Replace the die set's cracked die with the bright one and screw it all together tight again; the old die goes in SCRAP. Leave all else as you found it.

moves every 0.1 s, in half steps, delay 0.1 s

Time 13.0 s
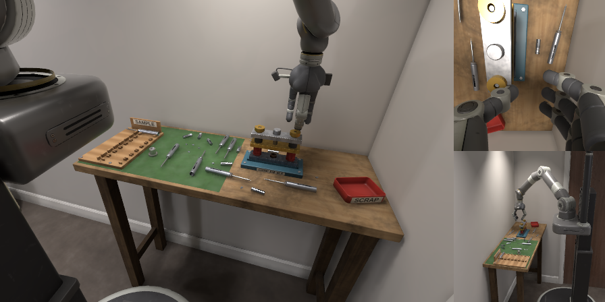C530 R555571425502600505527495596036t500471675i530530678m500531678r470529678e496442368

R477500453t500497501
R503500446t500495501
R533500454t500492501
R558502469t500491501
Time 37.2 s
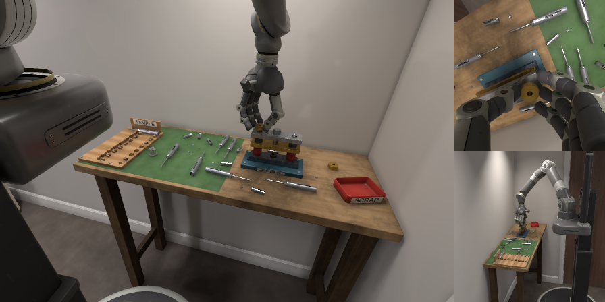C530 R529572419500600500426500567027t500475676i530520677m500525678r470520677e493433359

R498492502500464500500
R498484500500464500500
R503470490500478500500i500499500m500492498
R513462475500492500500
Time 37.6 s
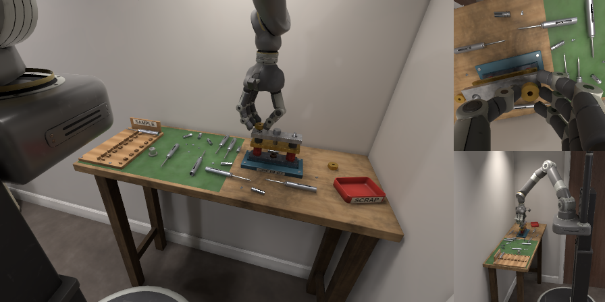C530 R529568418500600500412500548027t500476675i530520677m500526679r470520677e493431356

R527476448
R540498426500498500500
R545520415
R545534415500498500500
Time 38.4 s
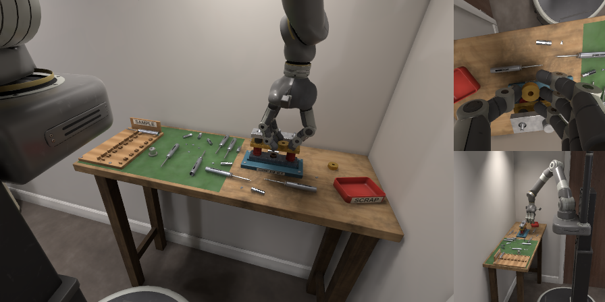C530 R546578386500600500411500545027t500476675i530519677m500526679r470520677e500435338

R536566428
R534570436500498498500
R529574444
R524572459e533554482
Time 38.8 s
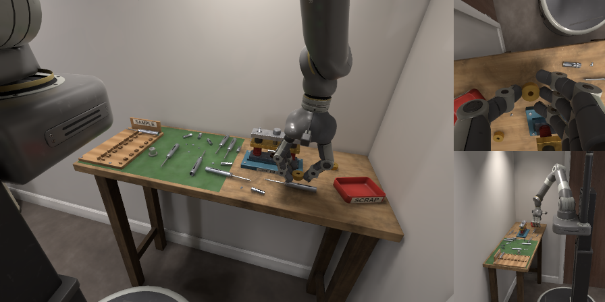C530 R554594372500600500410500544027t500476675i530519677m500526679r470520677e508446332

R513558475
R505538490500498500500t500504499m500493498r500499500
R502518498t500501500m500498500
R500506498t500499500i500501500m500501500r500501500
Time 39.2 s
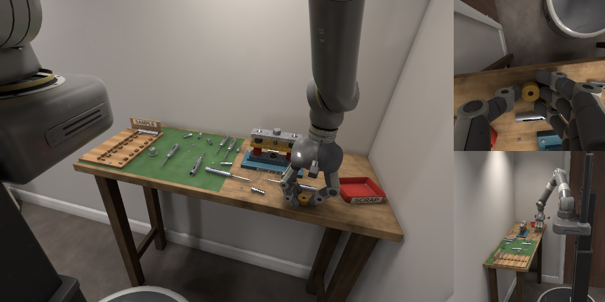C530 R555603368499600500410499543027t500476676i530519677m500526679r470520677e512453331

Rt500498500i500503500m500502500r500503500
Rt500497500i500504500m500503500r500505500
Rt500496500i500505500m500504500r500505500
Rt500492500i500510501m500508500r500509501
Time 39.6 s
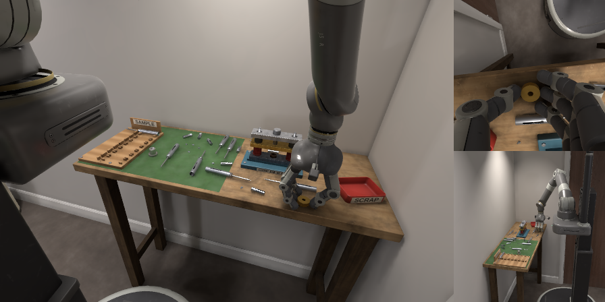C530 R555603368500600500410499543033t500473676i530522677m500529679r470523677e512453331

Ri500509501m500508499r500508501
Rm500504499
Ri500504500m500499499r500503500
R500492502i500502500m500497500r500502500
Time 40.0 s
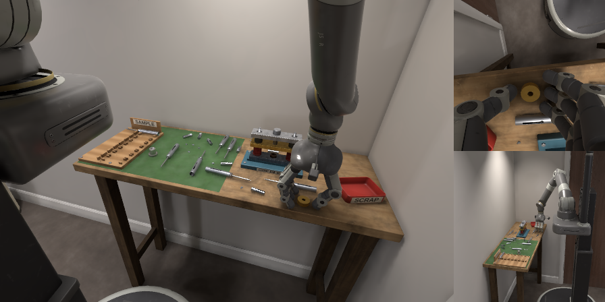C530 R555603368500600500410500543045t500466676i530531678m500535678r470531678e512453331

R500472502500502500500m500497500
R496450508500508500500t500493500i500507500m500505500r500507500
R493428524500522498500t500492500i500508500r500508500
R486418543500534500500m500506500
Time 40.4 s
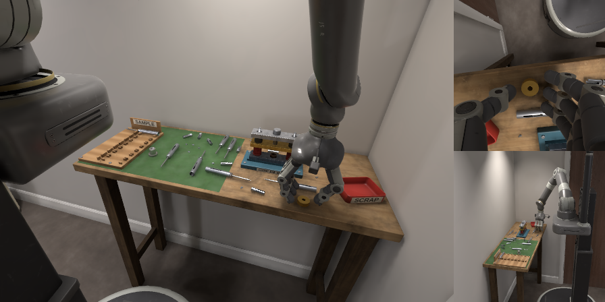C530 R555593371500600501414500551051t500462676i530536678m500537678r470536678e508446332

R485418553500544502500
R483426559500548502500
R483434561498552500500
R482442563498554500500
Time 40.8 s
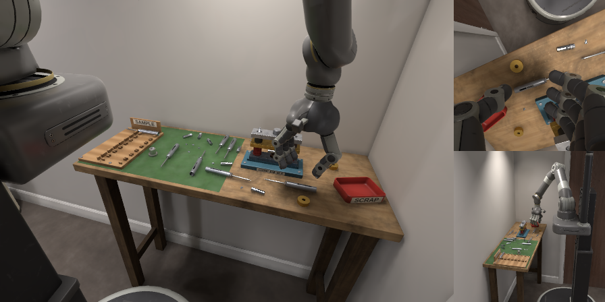C530 R551577383501600500437500578057t500459676i530540678m500539678r470540678e500435340

R480448567500554502500
R482454565500556502500
R482462567500558500500
R480472569500558500500
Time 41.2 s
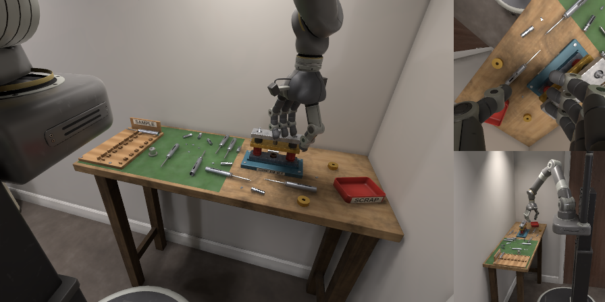C530 R548567396500600500471500596057t500459676i530540678m500539678r470540678e493429350

R480486569500558500500
R482508565500556500500
R485538559500548500500
R487564545500538500500e518540543
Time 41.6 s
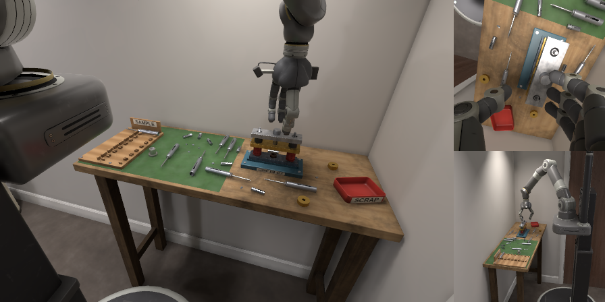C530 R543568412500600500517500598057t500459676i530540678m500539678r470540678e491432362

R493586524502522500500e528550532
R498588508502508500500e530552526
R500568502
R498542500t500507500i500493500m500493500r500493500
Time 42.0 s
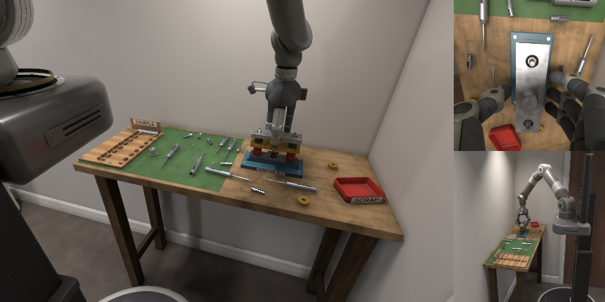C530 R542584416499600500528501596057t500459676i530540678m500539678r470540678e497442369

R498518498t500512500i500488500m500488500r500488500
R500506498t500512500i500488500m500488500r500488500
Rt500505499i500498500m500498500r500498500
Rt500513496i500494498m500494498r500494498
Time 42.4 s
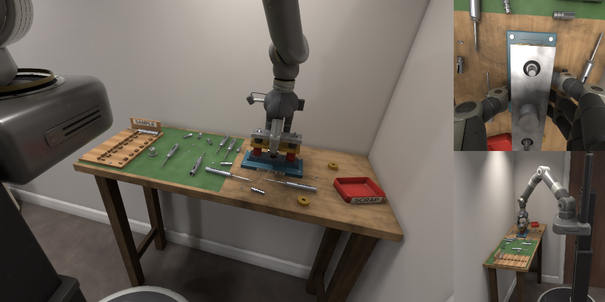C530 R542588416500600500527500596041t500466676i530531678m500531678r470531678e497444369

Rt500524491i500489496m500489496r500489496
Rt500528490i500485496m500485496r500486496
Rt500528489i500485496m500485496r500485496
hold
Rt500527490m500485496
hold
R500494500
R500482500
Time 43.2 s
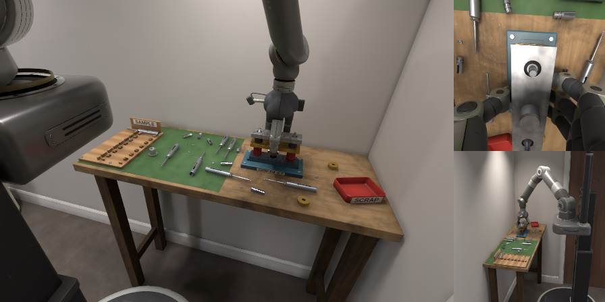C530 R542588415500600500527500596038t500469675i530530678m500530677r470530677e497444369

R500464500
R500440500
R500424500
R500408500
